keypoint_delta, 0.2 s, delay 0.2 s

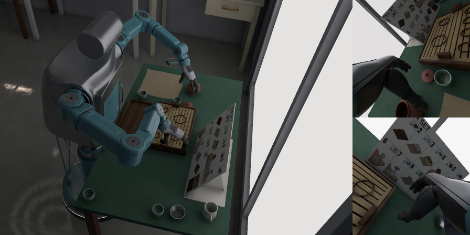R 83 1159 973, 0 100 0, 97 0 -25, 69, tips 15 5 124, 21 88 125, 4 89 125. L 157 1172 1425, -1 100 1, -69 -1 73, 96, tips 15 12 123, 21 -106 124, 4 -106 125. Base. Camera 1280, 6 71 70, 100 -8 0

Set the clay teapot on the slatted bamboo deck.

R500500500t500501500i500500500m500500500 L513500524470501449532500550t500500500i500500500m500500500 B500500500
